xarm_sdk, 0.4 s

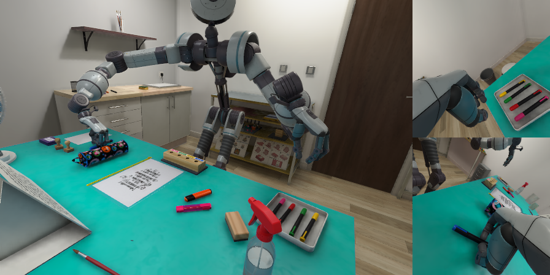R 666 -326 0, 6 1 -100, -13 99 0, 0, tips 24 43 133, 27 70 135, 9 55 78. L 477 647 179, 0 0 -100, -17 -99 0, 16, tips 21 -39 154, 34 -76 155, 9 -76 154. Base. Camera 1219 707 466, -79 -50 -34, -55 83 6
right.set_servo_cartesian([666.1, -325.9, 0.0, 180.0, 3.5, -172.7])
right.set_gripper_position(0)
right.move_thumb(24.1, 42.6, 133.2)
right.move_index(27.3, 70.2, 135.0)
right.move_middle(8.7, 55.5, 78.4)
left.set_servo_cartesian([476.5, 646.9, 179.3, -179.8, -0.1, -9.7])
left.set_gripper_position(115)
left.move_thumb(21.5, -39.5, 153.5)
left.move_index(33.6, -76.1, 154.6)
left.move_middle(8.7, -75.9, 154.4)
base.move(0.0, 0.0, 0.0)

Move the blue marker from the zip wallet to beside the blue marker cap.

right.set_servo_cartesian([661.3, -326.9, -0.3, 179.9, 3.4, -172.7])
right.set_gripper_position(4)
right.move_thumb(25.2, 49.2, 130.4)
right.move_index(28.4, 63.6, 131.9)
right.move_middle(8.7, 55.5, 78.3)
left.set_servo_cartesian([476.5, 647.1, 179.3, -179.8, -0.1, -9.7])
left.set_gripper_position(117)
left.move_thumb(21.0, -39.0, 153.1)
left.move_index(33.6, -76.4, 154.6)
left.move_middle(8.7, -76.3, 154.1)
